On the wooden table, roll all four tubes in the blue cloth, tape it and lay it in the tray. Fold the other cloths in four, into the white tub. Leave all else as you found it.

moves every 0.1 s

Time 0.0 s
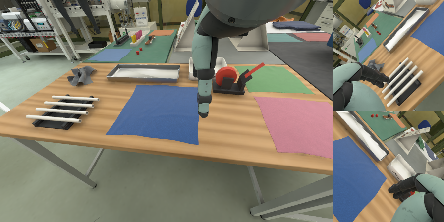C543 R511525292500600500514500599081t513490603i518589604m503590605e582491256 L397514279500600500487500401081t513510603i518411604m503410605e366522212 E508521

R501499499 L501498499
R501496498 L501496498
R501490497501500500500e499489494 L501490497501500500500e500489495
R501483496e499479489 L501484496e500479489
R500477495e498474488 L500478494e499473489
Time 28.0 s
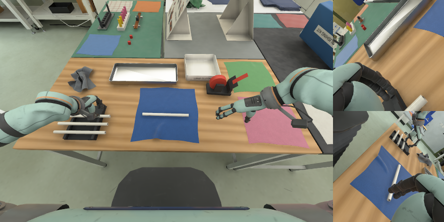C559 R559598303500600500402500518081t513490603i518589604m503590605e633555249 L424614322500600500499500400028t513481605i518440606m503440606e369567251 E500552

L451501498
L457506498e492469478
L469513498e496484486
L485519498
L495519499
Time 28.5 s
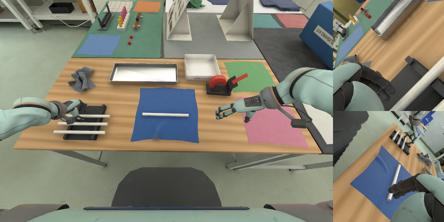C559 R559598303500600500402500518081t513490603i518589604m503590605e633555249 L407621322500600499499499400028t513481605i518440606m503440606e365555240 E500552

L499513499
L501507499
hold
hold
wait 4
L501498499
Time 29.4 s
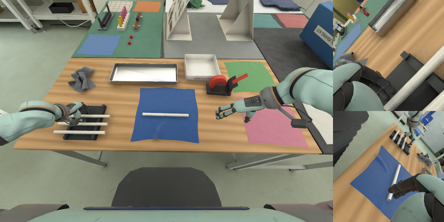C559 R559598303500600500402500518081t513490603i518589604m503590605e633555249 L407624322500600499499499400028t513481605i518440606m503440606e365559240 E500552

hold
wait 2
Lt500495500i500506500m500506500
hold
Lt500495500i500506500m500506500
Lt500496500i500506500m500506500
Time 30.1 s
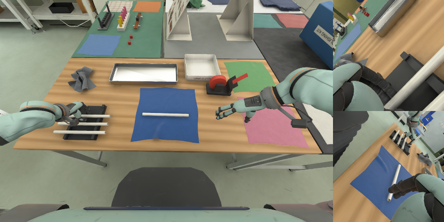C559 R559598303500600500402500518081t513490603i518589604m503590605e633555249 L407624322500600499499499400018t513477605i518445606m503446606e365559240 E500552

Lt500496500i500506500m500506500
Lt500496500i500506500m500506500
L500499499t500495500i500507500m500501500
Lt500496499i500504499m500502499
Lt501490497i500507497m500504498
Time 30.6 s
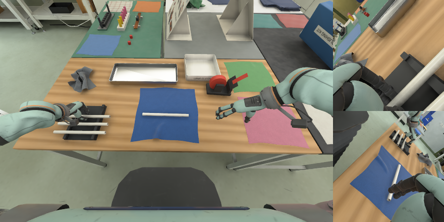C559 R559598303500600500402500518081t513490603i518589604m503590605e633555249 L407624322500600499499499400011t513474605i518451607m503450606e365559240 E500552

Lt501485494i499510495m501507497
Lt501484494i499511495
Lt501483494i499512495m501508497
Lm500508497
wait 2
L500493499
L502486499
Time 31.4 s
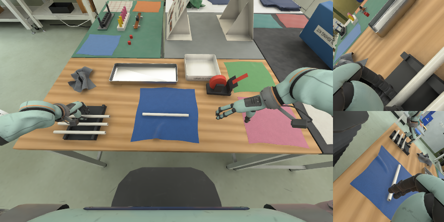C559 R559598303500600500402500518081t513490603i518589604m503590605e633555249 L407623322500600499499499400009t513473604i518451605m503451606e365559240 E500552

L508478499
L517473499
L532480498
L545491497
L551496497
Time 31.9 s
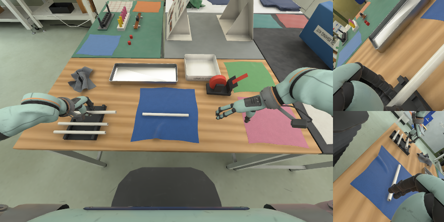C559 R559598303500600500402500518081t513490603i518589604m503590605e633555249 L421614321500600500499500400009t513473604i518451605m503451606e366561247 E500552

L552498497
L552499496
L552498496
L552498497
L551498497
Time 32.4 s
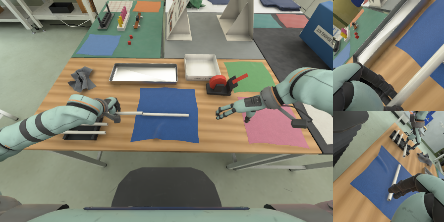C559 R559598303500600500402500518081t513490603i518589604m503590605e633555249 L450614319500600500499500400009t513473604i518451605m503451606e381582267 E500552

L551498497
L551499496
L551499496
L551498497
L551498497
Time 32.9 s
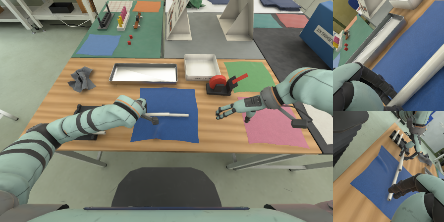C559 R559598303500600500402500518081t513490603i518589604m503590605e632555249 L478614318500600500499500400009t513473604i518451605m503451606e408593285 E500552

L549500496
L542508496
L532517497
L517522498
L503523499
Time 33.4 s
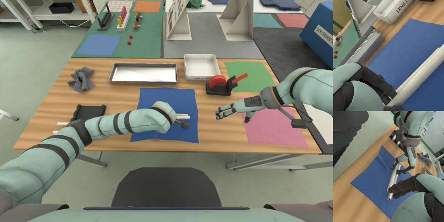C559 R559598303500600500402500518081t513490603i518589604m503590605e632555249 L499621317500600500499500400009t513473604i518451605m503451606e426598289 E500552

L498517499
L498510499
hold
hold
hold
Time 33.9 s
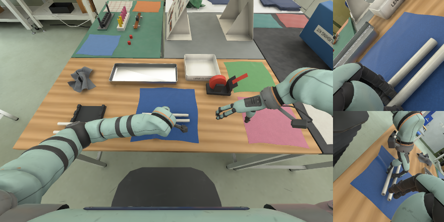C559 R559598303500600500402500518081t513490603i518589604m503590605e632555249 L499627317500600500499500400009t513473604i518451605m503451606e425599288 E500552

hold
hold
hold
L498499499
hold
hold
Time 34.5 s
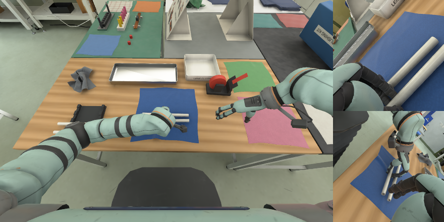C559 R559598303500600500402500518081t513490603i518589604m503590605e632555249 L499627317500600500499500400009t513473604i518451605m503451606e425599288 E500552

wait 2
Lt501491497i500506498m500504498
Lt499500500i500501500m500501500
Lt500501500i500499500m500499500
Lt500501500i500498500m500498500
Lt500501500i500497500m500497500
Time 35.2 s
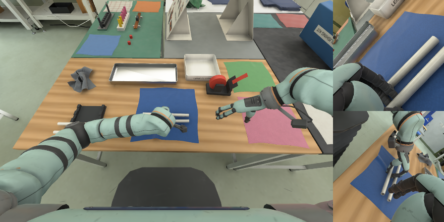C559 R559598303500600500402500518081t513490603i518589604m503590605e632555249 L499627317500600500499500400013t513475605i518450606m503450606e425599288 E500552

Lt500502500i500497500m500497500
Lt500503500i500497500m500497500
Lt500502500
Lt500500499
Lt500499500
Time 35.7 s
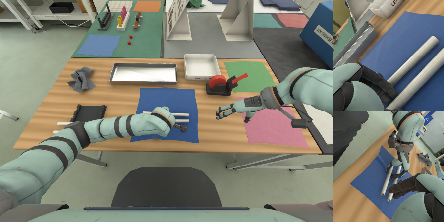C559 R559598303500600500402500518081t513490603i518589604m503590605e632555249 L499627317500600500499500400018t513477605i518446606m503447606e425599288 E500552

Lt500499500
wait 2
L499493499t500501500i500497500m500497500
L498486498t500503500i500496500m500495500
L494476498m500496499e501497503
L487470497e497496503
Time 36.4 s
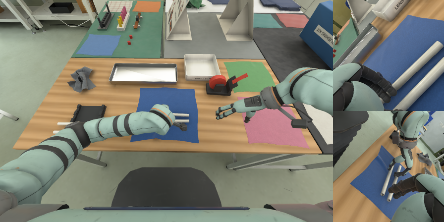C559 R559598303500600500402500518081t513490603i518589604m503590605e632555249 L497621317500600500499500400023t513479605i518443606m503443606e425598288 E500552

L472477496
L456489496
L448495496
L447497496
L448498496
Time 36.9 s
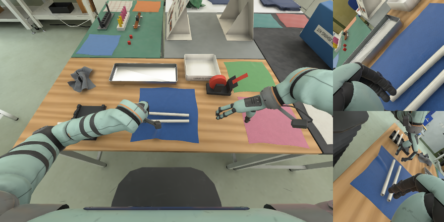C559 R559598303500600500402500518081t513490603i518589604m503590605e633555249 L475615315501600500499500400025t513479604i518442606m503442605e404594281 E500552

L449499496
L448499497
L448498497e452467464
L448498496
L448498496
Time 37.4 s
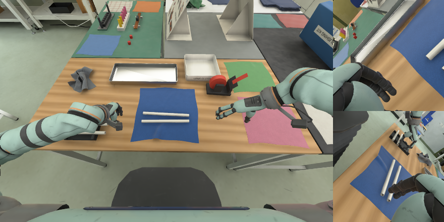C559 R559598303500600500402500518081t513490603i518589604m503590605e633555249 L446615314500600500499500400025t513479604i518442606m503442605e377579262 E500552

L448499496
L449499496
L449498497500499500500
L450498497
L454502496
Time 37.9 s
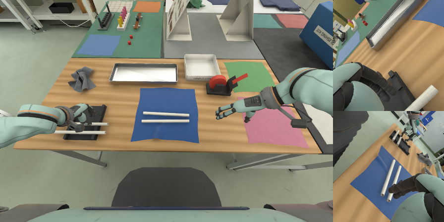C559 R559598303500600500402500518081t513490603i518589604m503590605e633555249 L418614312500600500499500400025t513479604i518442606m503442605e364549241 E500552

L461508497501500500500
L477515498
L491520498500500500500
L498517499
L501509499
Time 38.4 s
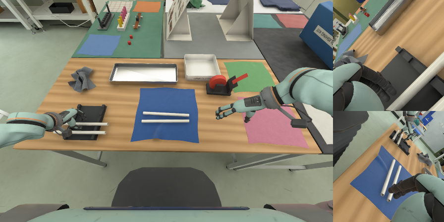C559 R559598303500600500402500518081t513490603i518589604m503590605e633555249 L406623312500600500499500400025t513479604i518442606m503442605e364546236 E500552

L501503499
L500500499
hold
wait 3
L501498499
hold
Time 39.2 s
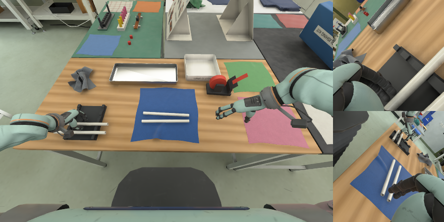C559 R559598303500600500402500518081t513490603i518589604m503590605e633555249 L407624312500600500499500400025t513479604i518442606m503442605e364548236 E500552

hold
hold
Lt500494500i500506500m500505500
hold
Li500506500m500505500
Lt500495500i499507500m500505500
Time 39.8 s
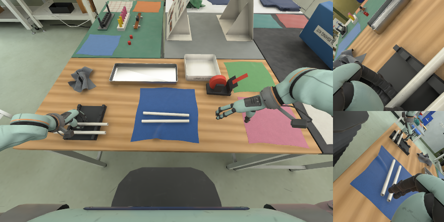C559 R559598303500600500402500518081t513490603i518589604m503590605e633555249 L407624312500600500499500400014t513474605i518448606m503447605e364548236 E500552

Lt500496500i500507500m500505500
Lt500501500i500502499m500505500
Lt500498500i500504499m500501500
Lt500492498i499507498m500501499
Lt501486495i499510497m500502498
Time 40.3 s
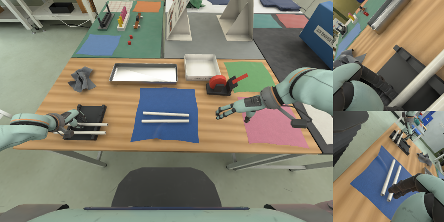C559 R559598303500600500402500518081t513490603i518589604m503590605e633555249 L407624312500600500499500400011t513474605i518451606m503450605e364548236 E500552

Lt501483494i499511496m500503498
Lt502485495
Lt502485495i499512495m501505498
hold
hold
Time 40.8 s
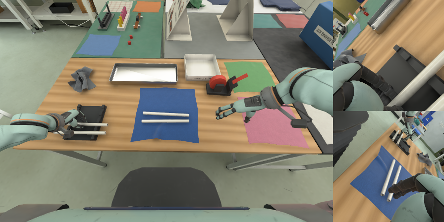C559 R559598303500600500402500518081t513490603i518589604m503590605e633555249 L407624312500600500499500400009t513473604i518451606m504450605e364548236 E500552

L500493499
L502486499
L508478498
L517474498
L532481499500499500500
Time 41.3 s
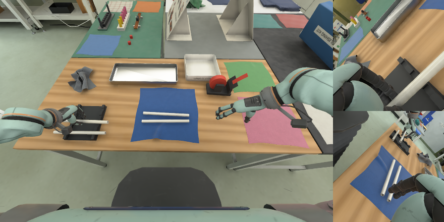C559 R559598303500600500402500518081t513490603i518589604m503590605e633555249 L412615312500600500499500400009t513473604i518452606m504450605e364541238 E500552

L544492498
L538497498
L527498499
L522498499
L523498499e512543510
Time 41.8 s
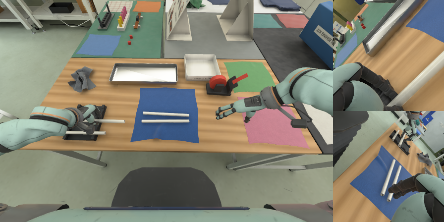C559 R559598303500600500402500518081t513490603i518589604m503590605e633555249 L430614311500600500500500400009t513473604i518452606m504450605e366562246 E500552

L523497500501501500500e531588495
L520496503503502500500e561617482
L512497502502500500500e588611479
L505501497499498500500e603586481
L506503496e592555489
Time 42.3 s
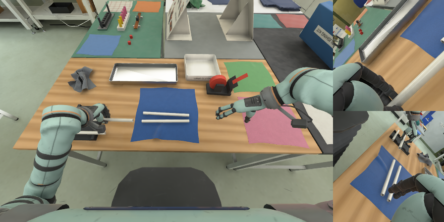C559 R559598303500600500402500518081t513490603i518589604m503590605e633555249 L438614311501600501500501400009t513473604i518452606m504450605e402613239 E500552

L508501498499499501500e574530497
L509500499e557516501
L509500499e543508501
L509500499e536505501
L509499499e534503500
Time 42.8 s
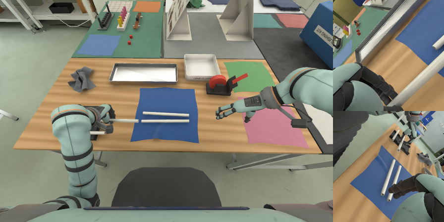C559 R559598303500600500402500518081t513490603i518589604m503590605e632555249 L443614311500600500501500400009t513473604i518452606m504450605e432623238 E500552

L509498499e534501500
L506498499e525500500
L502499499
hold
L499499499
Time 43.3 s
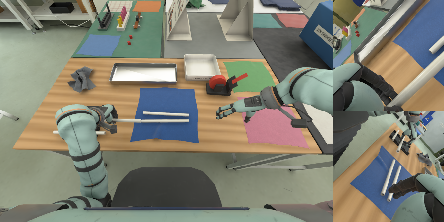C559 R559598303500600500402500518081t513490603i518589604m503590605e632555249 L445614311500600500501500400009t513473604i518452606m504450605e442623238 E500552

hold
hold
L500498499
L504498501
L509498505500499500500e496499507
L518498510t503485495i499511496e490499513
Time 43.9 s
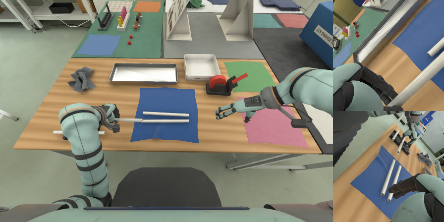C559 R559598303500600500402500518081t513490603i518589604m503590605e632555249 L448614312500600500501500400009t513473604i518452606m504450605e442623239 E500552

L527498513500499500500e489498520
L534498516500498500500e490496526
L539497516e492494530
L543497507500499499500e498494526
L544499497e511496515
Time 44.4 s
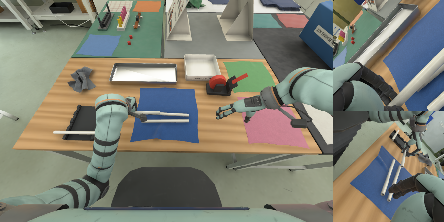C559 R559598303500600500402500518081t513490603i518589604m503590605e632555249 L468614319499600500504500400009t513473605i517451606m504450605e438620252 E500552

L544499489m499503499e522499503
L543499484e522499501
L543499482e515497506
L541502482e509496510
L533511485e498496511
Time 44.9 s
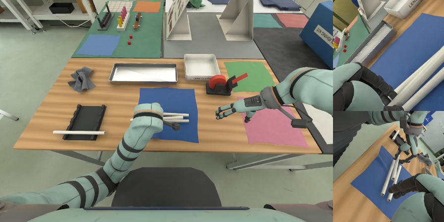C559 R559598303500600500402500518081t513490603i518589604m503590605e632555249 L492614312499600500504500400009t513473604i517451606m503450605e447619255 E500552

L523520490e490498508
L511523494e485499506
L502522497e482500505
L498516499e486499504
L499508499e492499503
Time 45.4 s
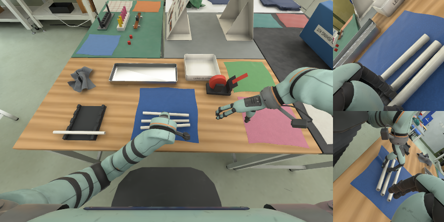C559 R559598303500600500402500518081t513490603i518589604m503590605e632555249 L499626309500600500504500400009t513473604i517451606m503450605e440619258 E500552

L499503499500500500500
hold
hold
Lt501485495m501504498
hold
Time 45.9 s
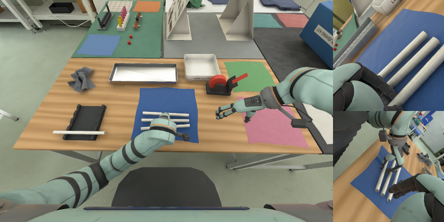C559 R559598303500600500402500518081t513490603i518589604m503590605e632555249 L498627309500600500504500400009t513473605i517451606m503451605e439619258 E500552

L499498500500501500500
L499498500500502500500
L499498499500504500500
L499498499500504500500
L499498500500503500500
